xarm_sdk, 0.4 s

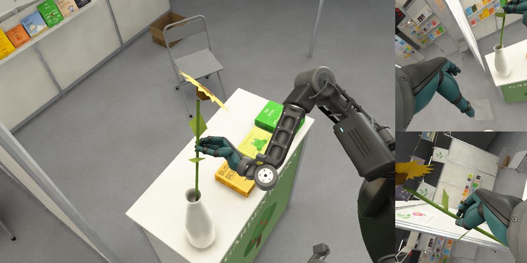R 625 -87 1634, 95 16 25, 20 -97 -16, 4, tips 16 37 124, 22 56 125, 4 57 125, -12 56 122. L 451 305 1641, 2 -4 -100, -97 22 -3, 96, tips 15 12 123, 21 -106 124, 4 -106 125, -13 -107 122. Base. Camera 483 511 2452, 15 -62 -77, -99 -11 -10
right.set_servo_cartesian([624.8, -86.5, 1634.3, -32.8, -72.4, -136.6])
right.set_gripper_position(40)
right.move_thumb(15.8, 36.9, 124.3)
right.move_index(21.8, 56.2, 125.2)
right.move_middle(4.5, 56.6, 125.1)
right.move_ring(-12.3, 56.2, 121.9)
left.set_servo_cartesian([450.8, 305.3, 1640.8, -178.3, -1.7, -102.8])
left.set_gripper_position(850)
left.move_thumb(15.0, 12.0, 123.1)
left.move_index(21.1, -105.6, 124.2)
left.move_middle(4.0, -106.2, 125.3)
left.move_ring(-12.6, -106.9, 121.5)
base.move(0.0, 0.0, 0.0)

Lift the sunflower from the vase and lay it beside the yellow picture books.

right.set_servo_cartesian([620.1, -91.7, 1723.6, -33.0, -72.3, -136.4])
right.set_gripper_position(0)
right.move_thumb(18.0, 59.1, 115.2)
right.move_index(20.0, 45.0, 120.8)
right.move_middle(4.7, 50.0, 122.0)
right.move_ring(-12.2, 52.1, 120.4)
